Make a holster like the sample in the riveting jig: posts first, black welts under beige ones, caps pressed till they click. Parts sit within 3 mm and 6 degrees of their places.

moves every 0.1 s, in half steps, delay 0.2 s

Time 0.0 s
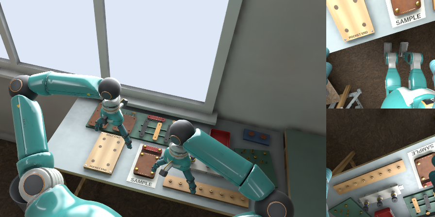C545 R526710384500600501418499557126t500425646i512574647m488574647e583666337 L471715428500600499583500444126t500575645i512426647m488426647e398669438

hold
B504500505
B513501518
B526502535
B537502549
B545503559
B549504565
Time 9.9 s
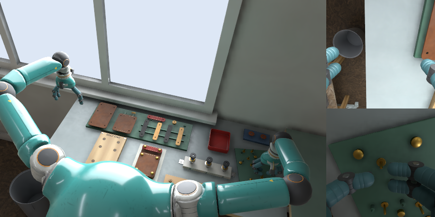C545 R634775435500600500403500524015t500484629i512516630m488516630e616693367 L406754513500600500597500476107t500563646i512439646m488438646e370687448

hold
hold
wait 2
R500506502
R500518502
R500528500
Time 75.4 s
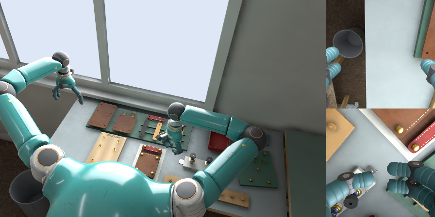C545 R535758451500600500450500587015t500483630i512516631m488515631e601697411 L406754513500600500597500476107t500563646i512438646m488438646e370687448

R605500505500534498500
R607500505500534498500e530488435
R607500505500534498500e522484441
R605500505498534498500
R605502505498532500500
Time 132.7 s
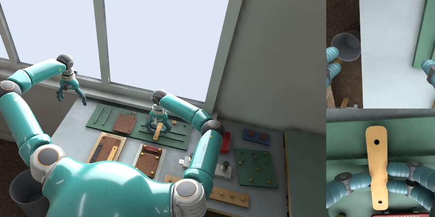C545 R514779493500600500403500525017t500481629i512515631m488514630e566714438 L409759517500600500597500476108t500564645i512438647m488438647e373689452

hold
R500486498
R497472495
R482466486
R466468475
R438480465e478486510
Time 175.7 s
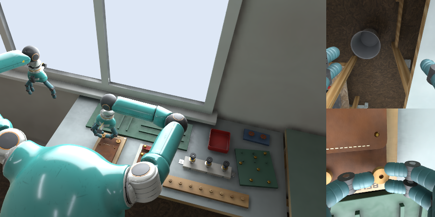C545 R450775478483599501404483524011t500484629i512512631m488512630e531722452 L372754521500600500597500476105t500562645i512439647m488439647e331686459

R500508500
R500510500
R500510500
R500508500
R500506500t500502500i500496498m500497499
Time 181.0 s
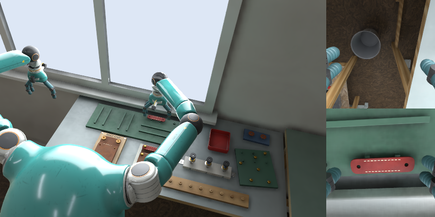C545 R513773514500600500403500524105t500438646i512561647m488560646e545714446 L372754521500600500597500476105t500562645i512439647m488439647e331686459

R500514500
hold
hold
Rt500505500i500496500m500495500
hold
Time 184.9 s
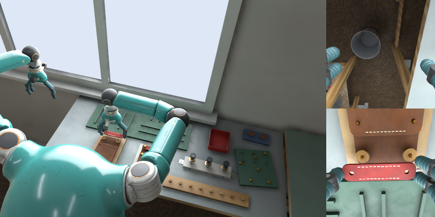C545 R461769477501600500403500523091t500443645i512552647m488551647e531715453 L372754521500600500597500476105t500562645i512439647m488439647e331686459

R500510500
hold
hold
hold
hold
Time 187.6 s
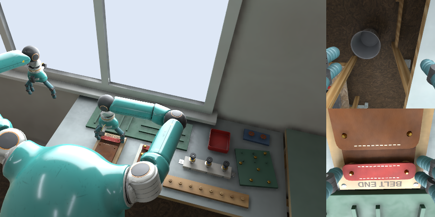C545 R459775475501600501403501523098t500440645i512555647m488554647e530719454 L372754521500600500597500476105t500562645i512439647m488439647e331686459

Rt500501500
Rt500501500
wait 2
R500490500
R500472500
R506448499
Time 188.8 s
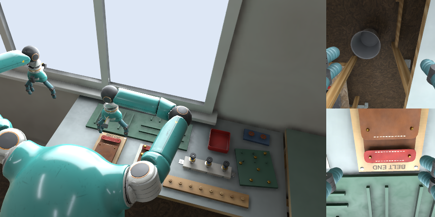C545 R465760474501600502403501522096t500443645i512556647m488556647e534711452 L371754521500600500597500476105t500562645i512439647m488439647e331685459

R601498473t500504500i500489493m500488493
R602502472t500504500i500488489m500488489
R602502472t500506496i500488485m500487486
R602500472498500502500t500508493i500489490m500489490
R601500473t500509489i500490494m500490494
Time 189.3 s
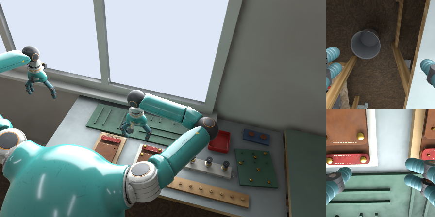C545 R496759465501600502403501522063t500455645i512535636m488535636e562708432 L372754521500600500597500476105t500562645i512439647m488439647e331686459

R601500473t500512487i500490498m500491498
R603500474t500510491i500487500m500488500e546468405
R602500472500502500500t500508495i500489500m500489500
R602500472t500505499i500495500m500495500
R602500472t500505500i500497500m500496500
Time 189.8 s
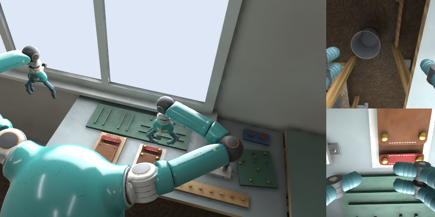C545 R524759458500600501403500523031t500470630i512518631m488519631e577701404 L372754521500600500597500476105t500562645i512439647m488439647e331686459

R603500474t500505500i500498500
R603500474498500500500t500507500
R601500473t500507500
R601502473t500506500
R602502472t500500499
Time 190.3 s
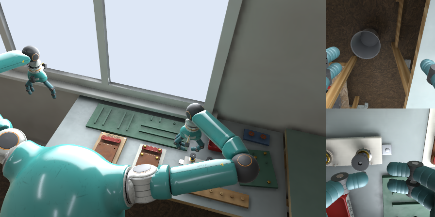C545 R553759450499600500403499523019t500479630i512515631m488515631e580692381 L372754521500600500597500476105t500562645i512439647m488439647e331686459

R599500473t500501499i500498499m500498499
R591500475t500503500i500500499m500500499
R575500480t500503499i500499499m500499499
R558500485498502498500t500502500i500501500m500501500
R539500489
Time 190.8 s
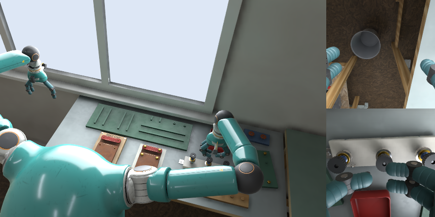C545 R577759444500600500403499523014t500483629i512514630m488514630e578686371 L372754521500600500597500476105t500562645i512439647m488439647e331686459

R524500493500500500500
R513500496
R506500499
hold
hold
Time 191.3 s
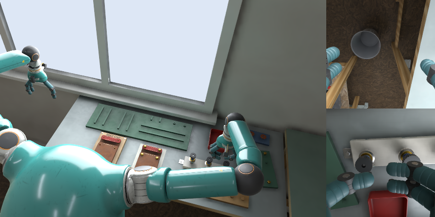C545 R585759442500600500403500524014t500484629i512515630m488515630e578684369 L372754521500600500597500476105t500562645i512439647m488439647e331686459

hold
B500498500
B500494500
B499487500
B499481500
B499476500
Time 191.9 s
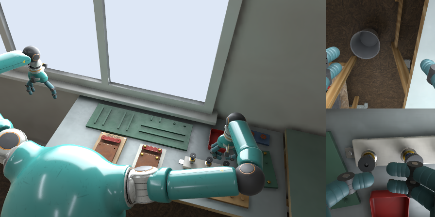C545 R586758441500600500403500524014t500484629i512515630m488515630e579685369 L373754521500600500597500476105t500562645i512439647m488439647e332686459

R502502498 B499471500
B499468500
B499467500
B498467500
B498467500
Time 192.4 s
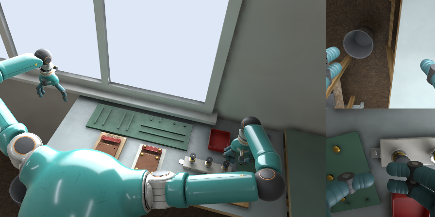C545 R601759437500600500403500524014t500484629i512515630m488515630e592684365 L388754516500600500597500476105t500562645i512439647m488439647e345686455

B499469500
B499473500
B499478500
B499484500
B500490500
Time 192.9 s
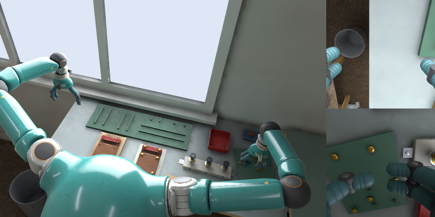C545 R619759432500600500403500524014t500484629i512515630m488515630e611684359 L405754511499600500597501476105t500562645i512439647m488439647e364686450

hold
hold
hold
hold
hold
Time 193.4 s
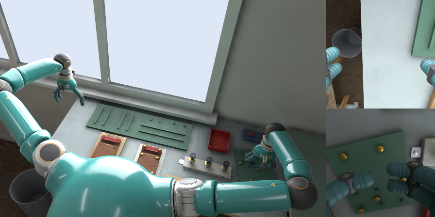C545 R621759431500600500403500524014t500484629i512515630m488515630e614684359 L407754511500600500597500476105t500562645i512439647m488439647e367686449

hold
hold
hold
R500520500
R500542500
R500558500
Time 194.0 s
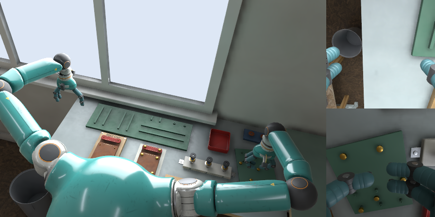C545 R621759431500600500403500524014t500484629i512515630m488515630e614684359 L407754511500600500597500476105t500562645i512439647m488439647e367686449

R500562500
R500554498
R500536500
R500520500
R500510500
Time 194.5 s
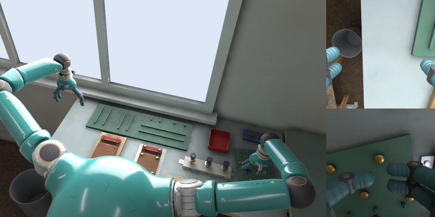C545 R621774431500600500403500524014t500484629i512515630m488515630e615688362 L408754511500600500597500476105t500562645i512439647m488439647e367686449

hold
hold
R500500500
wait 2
R501510496
R500518492
R499520494
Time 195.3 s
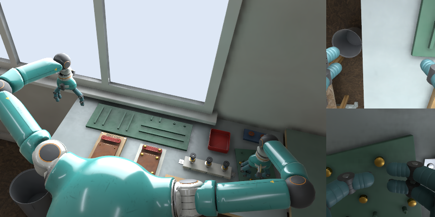C545 R621776431500600500403500524014t500484629i512515630m488515630e615689363 L408754511500600500597500476105t500562645i512439647m488439647e367686449

R500516498
R500512500
R500508500
hold
hold
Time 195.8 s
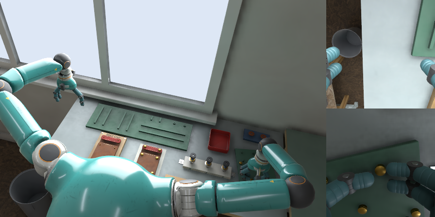C545 R621780430500600500403500524014t500484629i512515630m488515630e616690363 L408754511500600500597500476105t500562645i512439647m488439647e367686449

Rt500504500i500496500m500496500
Rt500505500
Ri500496500m500496500
Rt500504500i500495500m500496500
Rt500498500i500501500m500496500
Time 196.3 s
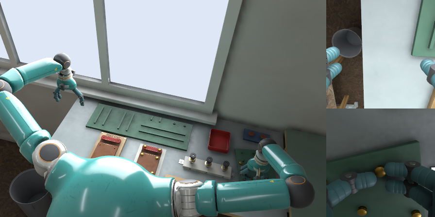C545 R621781430500600500403500524007t500487629i512512631m488511630e616690363 L408754511500600500597500476105t500562645i512439647m488439647e367686449

R500502500m500496501
Ri500500499m500496500
Rt500501500i500499500m500501500
Rt500504499i500497499m500500499
Rt500506500i500495500m500497500
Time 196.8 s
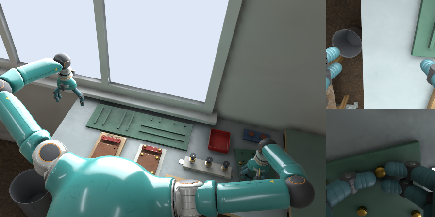C545 R621781430500600500403500524007t500485629i512512630m488507631e616690363 L408754511500600500597500476105t500562645i512439647m488439647e367686449

Rt500502500i500498500
Rt500501499m500499500
Rt500503497i500497497m500500498
Rt500502498i500498498m500501499
Rt500503499i500497499
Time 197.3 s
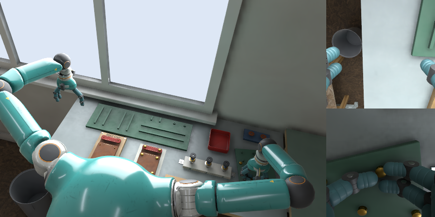C545 R621781430500600500403500524003t500488630i512511631m488505630e616690363 L408754511500600500597500476105t500562645i512439647m488439647e367686449

Ri500496499m500500501
hold
Rt500502499
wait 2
R500488500
R500472500
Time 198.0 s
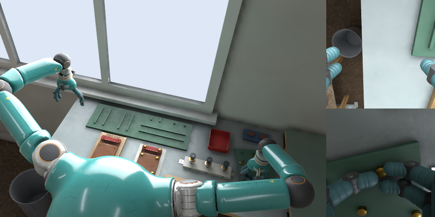C545 R621781430500600500403500524003t500488630i512512631m488505630e616690363 L408754511500600500597500476105t500562645i512439647m488439647e367686449

R500442500
R495420503
R478416508
R454428513
R428456522
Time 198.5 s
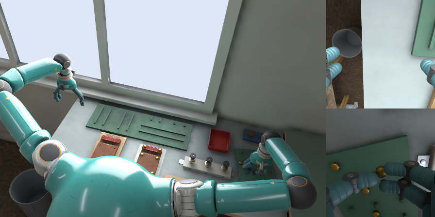C545 R620767431500600500403500524003t500488630i512512632m488505630e614686360 L408754511500600500597500476105t500562645i512439647m488439647e367686449

R405482528
R396496530
R394500532
R394502532
R394500530e506542571
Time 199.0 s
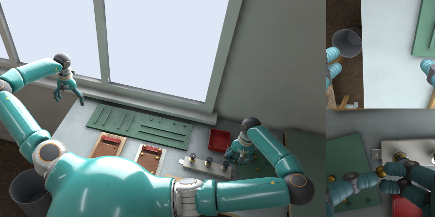C545 R594759438500600500403500524003t500488630i512512632m488505630e616691368 L408754511500600500597500476105t500562645i512439647m488439647e367686449

R394500530e498536581
R394500532
R394500530
R396500530
R396502530
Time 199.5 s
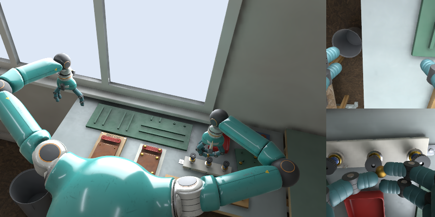C545 R567759446500600500403500524003t500488630i512512632m488505630e616700386 L408754511500600500597500476105t500562645i512439647m488439647e367686449

R394500530
R394500530
R394500532e434516595
R396500530
R396500530
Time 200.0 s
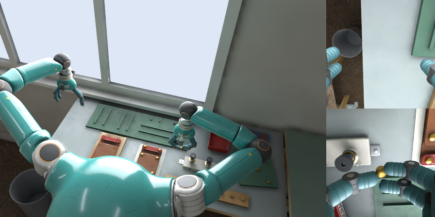C545 R538759454500600500403500524003t500488630i512512632m488505630e604710414 L408754511500600500597500476105t500562645i512439647m488439647e367686449

R394500530
R394500530
R394500530
R396500530502500500500
R396500530
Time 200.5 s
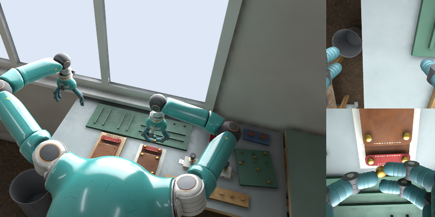C545 R508759462500600499403500524003t500488630i512512632m488505630e581713436 L408754511500600500597500476105t500562645i512439647m488439647e367686449

R394500530e399490535
R394500532e396486528
R396500532i500495497
R396500530m500499499
R396502528t500503499
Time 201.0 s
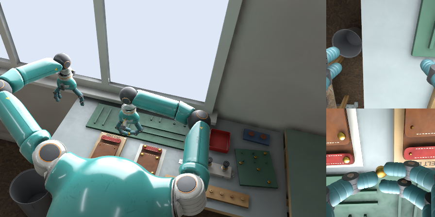C545 R479759471500600499403500524003t500488630i512512632m488505630e552711448 L408754511500600500597500476105t500562645i512439647m488439647e367686449

R403514527
R413526525i500494496m500499499
R442546517t500504498
R472560509502498500500m500499500
R493552505t500503498i500495497
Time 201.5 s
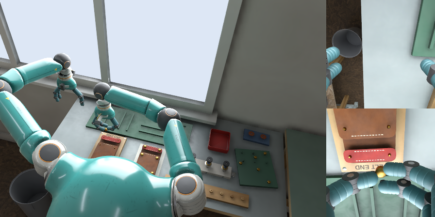C545 R453763478500600499403500524003t500488630i512511631m488504629e523711448 L407754511500600500597500476105t500562645i512439647m488439647e367686449

R498536502t500502499i500496498m500501501
R500522500
R500512500e504502499
Re504494501
R502500500
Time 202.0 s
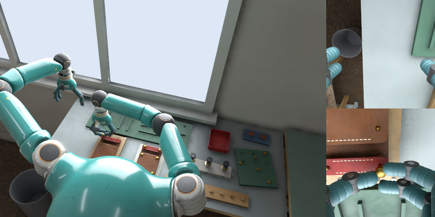C545 R451774479500600500403500523003t500488630i512511631m488504630e518717447 L408754511500600500597500476105t500562645i512439647m488439647e367686449

hold
hold
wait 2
R500502498
R501502496
hold
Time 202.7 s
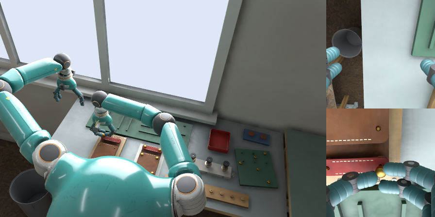C545 R451774479500600500403500523003t500488630i512511631m488505630e518716447 L408754511500600500597500476105t500562645i512439647m488439647e367686449

hold
R500502500
R500504500
R500506498
R500506498i500497499
Rt500501500i500499500
